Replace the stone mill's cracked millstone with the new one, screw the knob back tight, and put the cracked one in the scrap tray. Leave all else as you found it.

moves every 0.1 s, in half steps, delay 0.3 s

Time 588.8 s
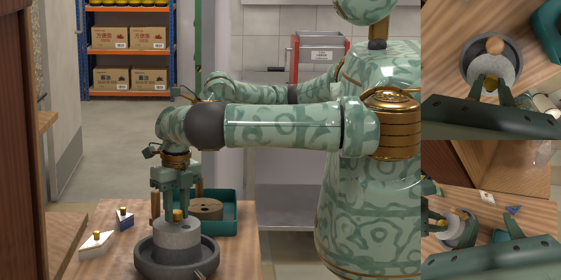C517 R471630657437572471458500591054e561608717 L481652611500600500591500542030e500578544

L500500500499622499500
L500500500500620497500
L500500500500622497500
L501500499499622499500
L501500499499620499500
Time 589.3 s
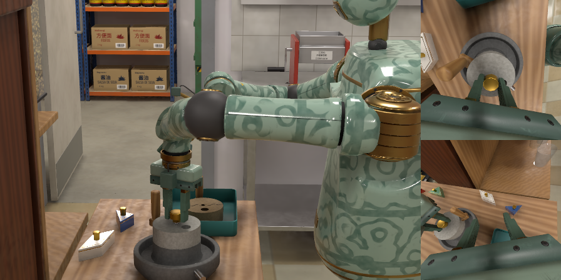C517 R471630657437572471458500591054e561608717 L481652611499600500577501436030e501574545

L501500499499620499500
L501500499499622499500
L501500499499620499500
L501500499499612499500
L501500499497572500500
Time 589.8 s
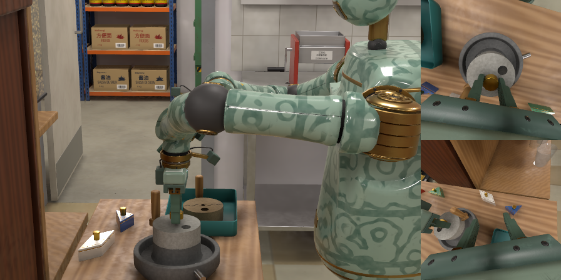C517 R471630657437572471458500591054e561608717 L481652611500600501486501401030e501572546

hold
L501500499500504500500
hold
hold
L501500499499450501516
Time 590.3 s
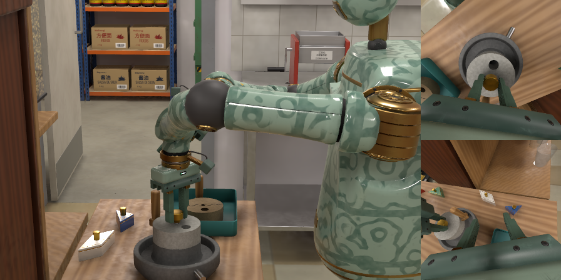C517 R471630657437572471458501591054e561608717 L481652611500600501429500430030e501571547

L501500499499400501500e499512499
L500498500500382500500
L500498500500380500500
L500500500500378503500
L500500500500378503500
L501498499501378501500
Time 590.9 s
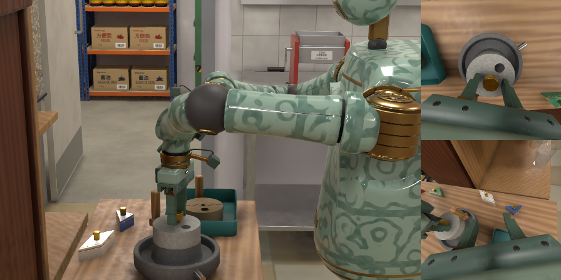C517 R471630657437572471458500591054e561608717 L481652611500600500489500401046e501573546

L501498499500378500500
L501500499500380500500
L501500501500380503500
L501498501500378503500
L500498500500380500500
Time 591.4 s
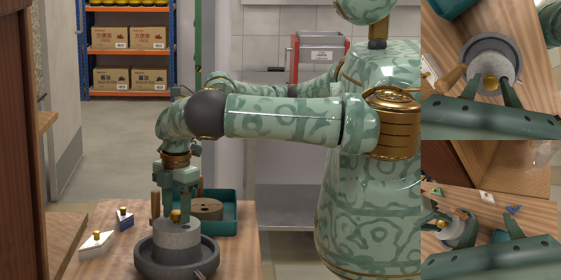C517 R471630657437572471458500591054e561608717 L481652611500600500586500448046e500575545

L500500500500380500500
L501500499500378500500
L501500499500378503500e500522492
L501498499500380503500
L500500500499378501500
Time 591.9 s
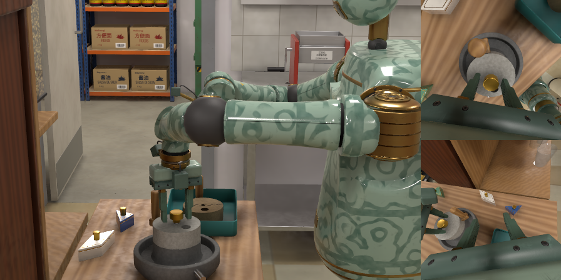C517 R471630657437572471458500591054e561608717 L481653611501600500590500545046e500578544

L501500501500378500500
L501500501501380501500
L501498499500380503500
L501498499499380501500
L503500500500380500500
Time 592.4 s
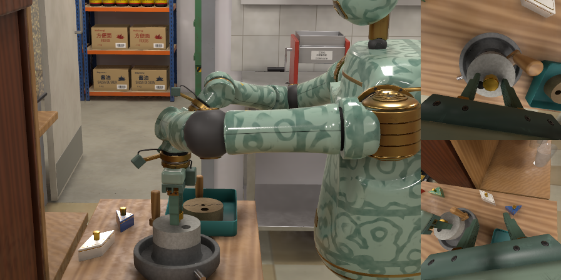C517 R471630657437572471458501591054e561608717 L481652611500600500486500599046e501584542

L501500501500378500500
L500500500500394500475
L500500500500478500500
L501500499500570500500
L501500499500614500500
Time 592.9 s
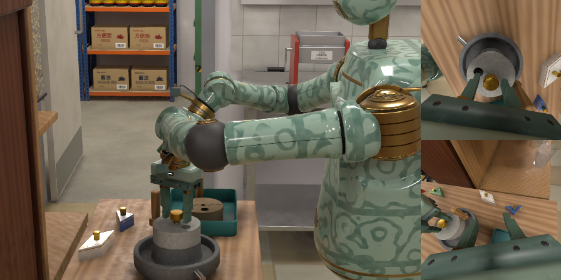C517 R471630657437572471458501591054e561608717 L481653611500600500409500541046e501589542

L501500499500622500500
L500500500500622500500
L500500500499622499500
L500500500499622499500
L500500500500622500500
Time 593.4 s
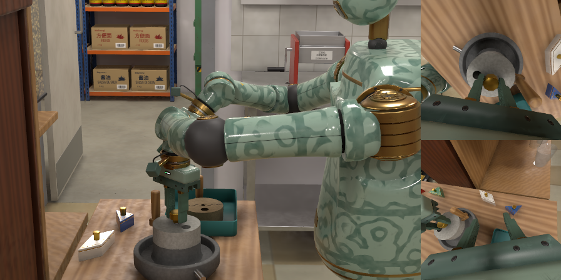C517 R471630657437572471458500591054e561608717 L481652611500600500448500585030e501584542

L500500500500622500500e499488504
L500500500500622500500
L500500500500622500500
L500500500499620499500
L500500500499620499500
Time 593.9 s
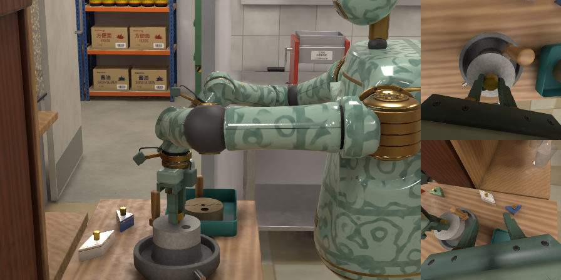C517 R471630657437572471458500591054e561608717 L481653611500600500545500589030e500580543

L500500500501622499500
L500500500501622499500
L500500500500622497500
L500500500499622499500
L501500501499622499500
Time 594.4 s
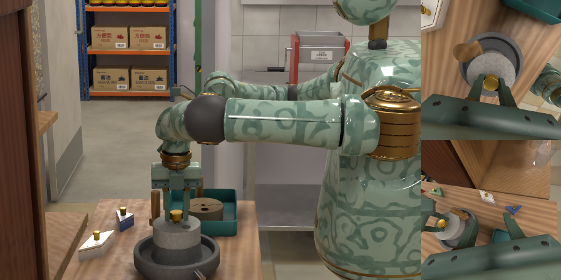C517 R471630657437572471458500591054e561608717 L481653611500600500600500498030e500576544

L501500499499622499500
L501500499499620499500
L501500499499620499500
L501500499499620499500
L501500499499622499500
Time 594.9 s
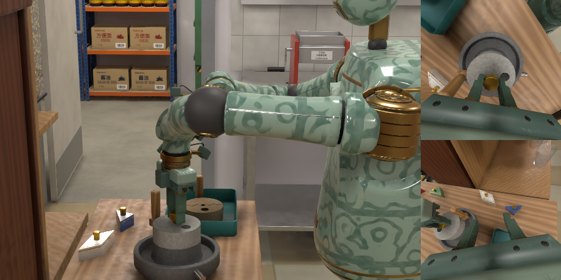C517 R471630657437572471458500591054e561608717 L481653611499600501541501409030e501573545

L501500499497614500500
L501500499497572500500
hold
hold
hold
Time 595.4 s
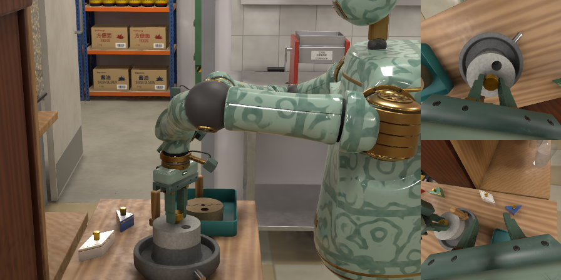C517 R471630657437572471458501591054e561608717 L481653611500600501432501427030e501571547

L501500499499450501516e499512499
L501500499499400501500
L501500499499380501500
L500498500499378501500
L500498500501378501500
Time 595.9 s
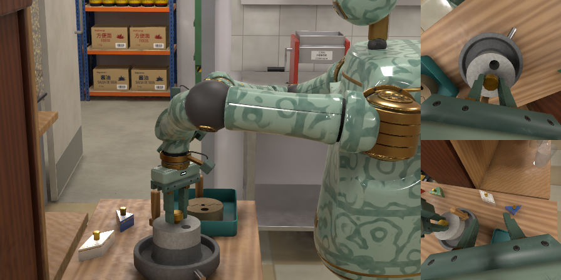C517 R471630657437572471458501591054e561608717 L481653611500600500439500421032e501571546

L500500500500378503500
L501500499499380501500
L501498501500378500500
L500498500501378501500
L501500499500378503500
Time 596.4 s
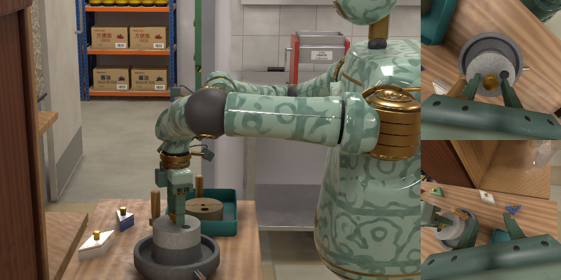C517 R471630657437572471458501591054e561608717 L481653611500600500545500410046e501574545

L501500499500380503500
L500500500501378501500
L501498501500378500500
L501498499500380500500
L501500499500380503500
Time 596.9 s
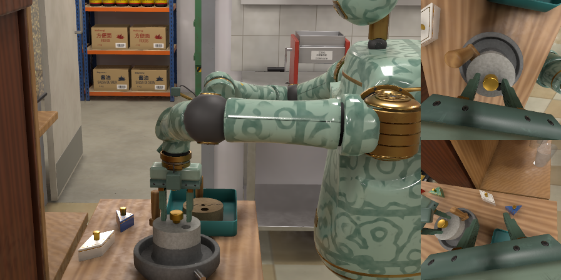C517 R471630657437572471458500591054e561608717 L481653611500600500600500502046e500577544

L501500499499380501500
L501498501500380500500
L500500500501378501500
L500500500500378503500
L501500499499378501500
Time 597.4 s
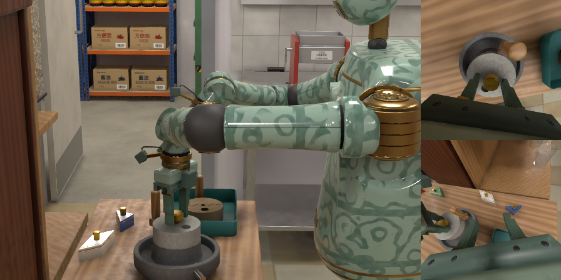C517 R471630657437572471458500591054e561608717 L481653611500600500542500591046e500581543

L503500500500380500500
L500498500500378500500
L500500500500380500500
L500500500499396501475e504526499
L503500500499478501500
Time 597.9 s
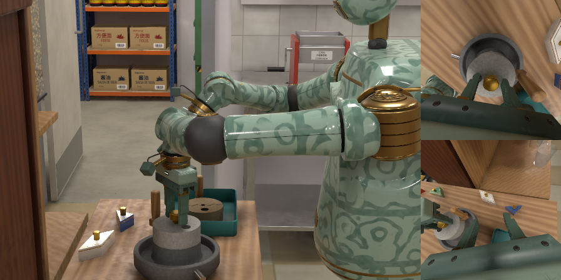C517 R471630657437572471458501591054e561608717 L481653611500600500436500577046e501586542

L503498500500568500500
L500498500501612499500
L500498500500622500500
L500498500500622500500
L500498500500622500500
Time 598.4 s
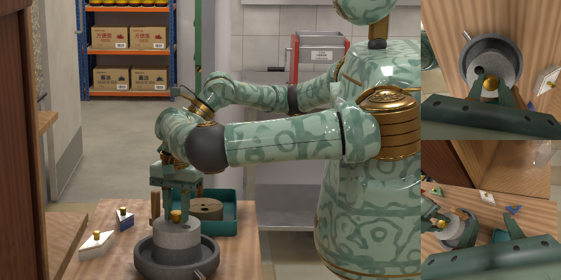C517 R471630657437572471458500591054e561608717 L481653611500600500416500554030e501587542

L500498500500622500500
L501498499499622499500
L501498499499622499500
L501500499499622499500
L501500499500622500500
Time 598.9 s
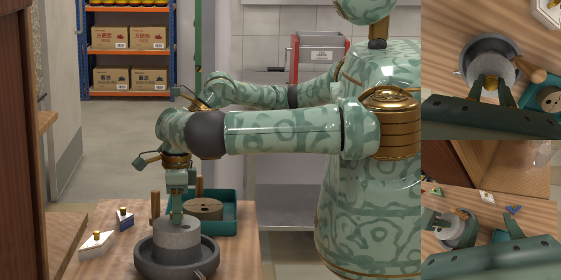C517 R471630657437572471458500591054e561608717 L481653611500600500502500600030e500582543

L501500499499620499500
L501500499499622499500
L501500499500622497500
L501500499500620497500
L501500499500622497500
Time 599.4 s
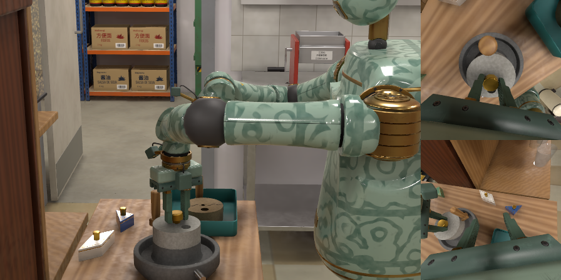C517 R471630657437572471458500591054e561608717 L481653611500600500595500531030e500577544

L501500499500622497500e500496503
L501500499499622499500
L501500499497620497500
L501500499497620497500
L501500499499620499500
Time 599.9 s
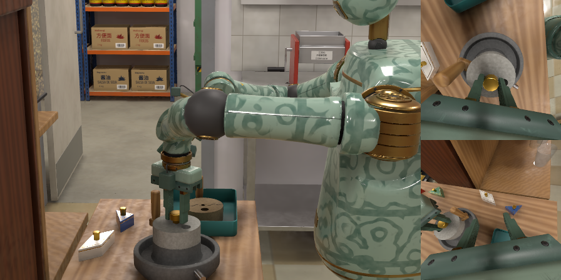C517 R471630657437572471458501591054e561608717 L481653611499600501569501428030e501574545

L501500499499622499500
L501500499499622499500
L501500499497614500500
L500500500497572500500
hold
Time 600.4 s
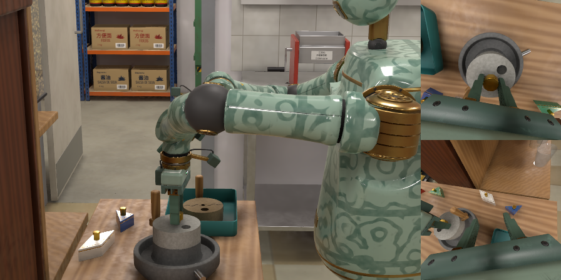C517 R471630657437572471458500591054e561608717 L481653611500600501465501407030e501572546

hold
hold
L500500500499450501516
L500500500499400501500
L501498499500380503500
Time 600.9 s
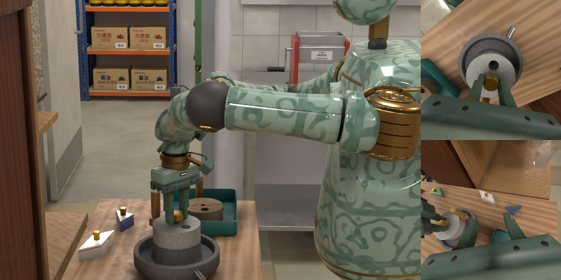C517 R471630657437572471458500591054e561608717 L481653611500600500429500430030e501571547

L501498499500380503500
L501498499500378500500e499514493
L500500500500376500500
L500500500500380503500
L500500500500380503500
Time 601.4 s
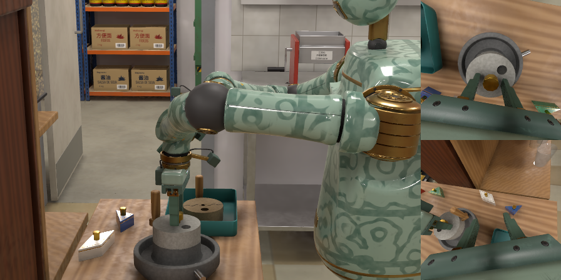C517 R471630657437572471458500591054e561608717 L481653611500600500500500400046e501572546

L501498499501380501500
L501498499500376500500
L500500500500378500500
L501500501500380503500
L501500499500380503500
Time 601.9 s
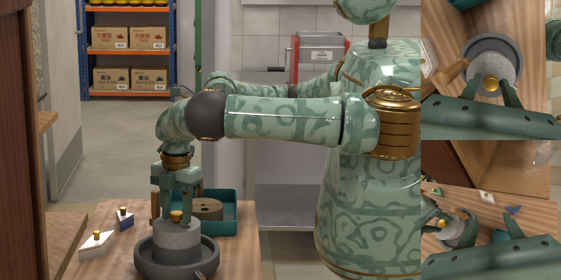C517 R471630657437572471458501591054e561608717 L481653611500600500595500468046e501576545

L501498499500378500500
L500498500500380500500
L501500501499396501475
L501500499499478501500
L500500500500568500500
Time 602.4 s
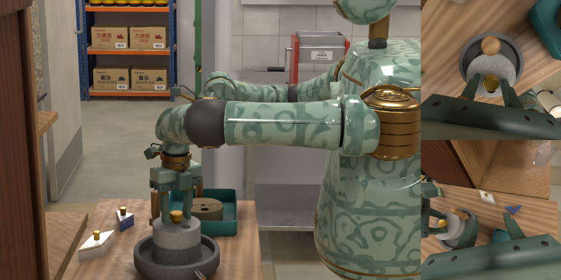C517 R471630657437572471458500591054e561608717 L481653611500600500577500564046e500579544

L500500500500614500500
L500500500501622499500e500492500
L501500499501622499500
L501500499501622499500
L501500499500622497500
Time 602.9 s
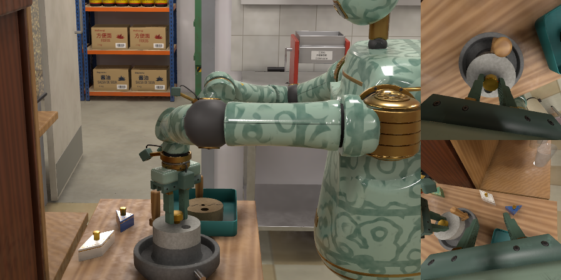C517 R471630657437572471458500591054e561608717 L481653611500600500579500561030e501578544

L501500499500622497500
L501500499499620499500
L501500499499622499500
L501500499497622497500
L501500499497622497500
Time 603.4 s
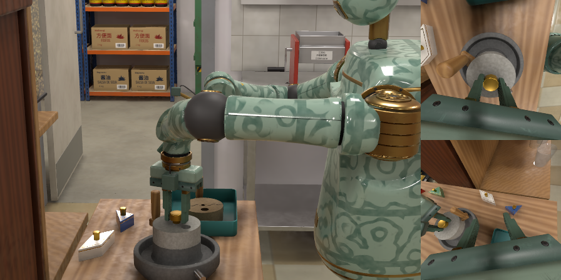C517 R471630657437572471458500591054e561608717 L481653611499600501584501445030e501574545

L501500499499620499500
L501500499499620499500
L501500499497622500500
L501500499497614500500
L501500499497572500500
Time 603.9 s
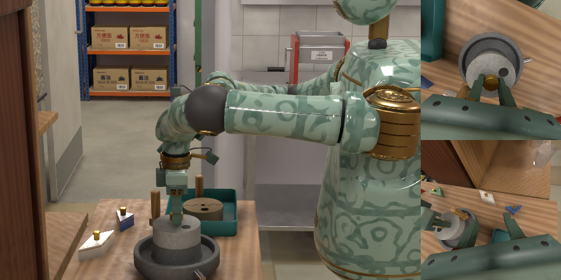C517 R471630657437572471458501591054e561608717 L481653611500600501487501401030e501572546

L501500499497528500500
hold
hold
L500500500499456501516
L500500500499414501500
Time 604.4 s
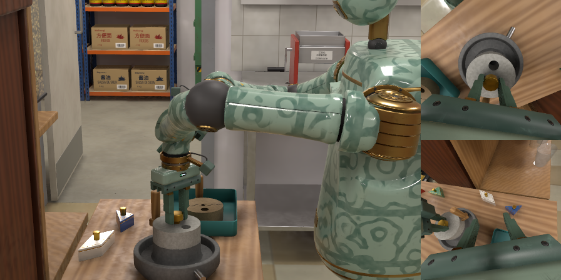C517 R471630657437572471458501591054e561608717 L481653611500600500429500430030e501571547

L500498500499396501500
L500498500500394503500e499510493
L501498499500394503500
L501500499500396500500
L500500500500394500500
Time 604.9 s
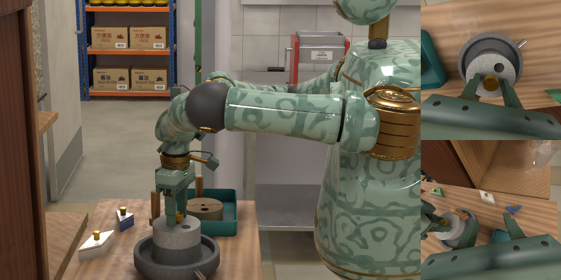C517 R471630657437572471458500591054e561608717 L481653611500600500471500404046e501572547

L500498500501394501500
L500498500500394503500
L501500499500396500500
L501500499500394500500
L501500499500408503475
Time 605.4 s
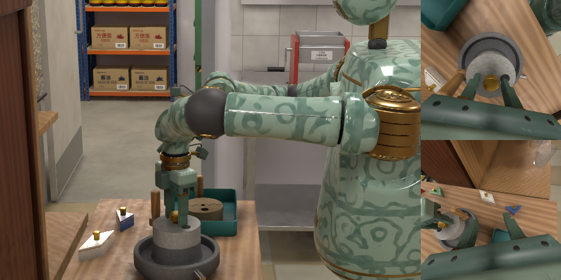C517 R471630657437572471458501591054e561608717 L481653611500600500564500423046e501574546

L501498501500472503500
L501498501500542500500
L501498501500574500500
L501498501500582500500
L501498501500582497500
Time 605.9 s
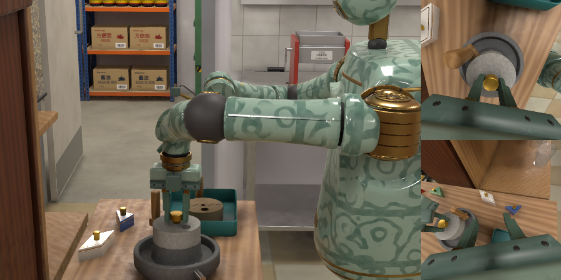C517 R471630657437572471458500591054e561608717 L481653611500600500598500482030e501575545

L501498501500582497500
L503498500499588499500
L503498500499594499500
L503500500499590499500
L501500499501580499500
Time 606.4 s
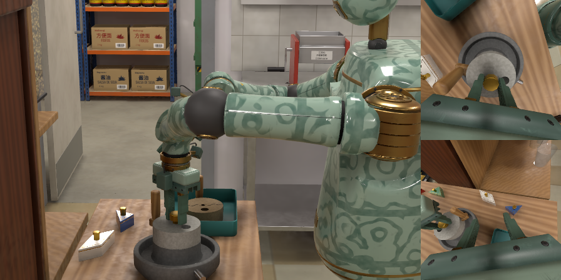C517 R471630657437572471458500591054e561608717 L481653611500600500559500420030e501573546

L499500499500572500500
L499500499500558500500
L501500499500536500500
hold
L501500499
